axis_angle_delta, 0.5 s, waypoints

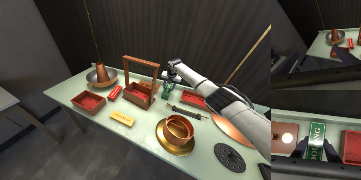R 706 -337 55, 28 -19 -94, -57 -82 0, 55. L 349 463 471, 91 4 -41, -6 -98 -21, 128. Base. Head -6 40. Camera 155 -8 524, 76 -8 -64, -10 -100 0

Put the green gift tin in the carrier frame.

right position: 0.0 0.1 4.4; rotation: 0.20 -0.20 0.96 0.4; gripper: 4.5
left position: 0.1 0.0 0.0
base: 0.0 0.0 0.0
